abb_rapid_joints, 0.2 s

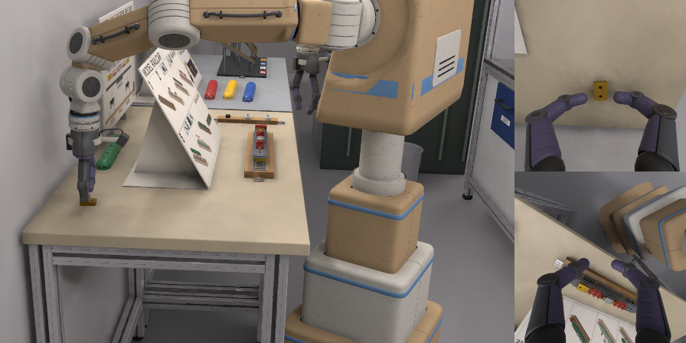R joints 109 11 -105 128 -70 7 55, 267 -119 110, 0 0 -100, -87 50 0, 33, tips 0 -25 146, 0 25 146. L joints 95 42 -127 53 -63 23 51, 450 501 17, -1 0 -100, -58 81 0, 35, tips 0 26 130, 0 -25 131. Torso joints 531. Base. Camera -474 1439 548, 46 -82 -34, -86 -50 4
T_ROB_R: MoveAbsJ [109.3,10.8,-105.1,127.5,-70.1,7.4,55.5], vmax, fine, tool0;
T_ROB_R: g_MoveTo 33.2;
T_ROB_R: Set_thumb [0.0,-25.0,146.1];
T_ROB_R: Set_index [0.0,24.7,146.2];
T_ROB_L: MoveAbsJ [94.7,42.2,-127.4,52.7,-62.9,22.6,50.6], vmax, fine, tool0;
T_ROB_L: g_MoveTo 35.0;
T_ROB_L: Set_thumb [0.0,26.2,130.1];
T_ROB_L: Set_index [0.0,-25.3,130.6];
Set_torso [531.2];
Set_base [0.0,0.0,0.0];

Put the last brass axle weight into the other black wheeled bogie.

T_ROB_R: g_MoveTo 32.9;
T_ROB_R: Set_thumb [0.0,-25.8,146.1];
T_ROB_R: Set_index [0.0,24.5,146.2];
T_ROB_L: MoveAbsJ [92.6,41.9,-127.1,51.6,-61.2,22.4,50.7], vmax, fine, tool0;
T_ROB_L: g_MoveTo 34.9;
T_ROB_L: Set_index [0.0,-25.0,130.5];
Set_base [0.0,0.2,0.0];
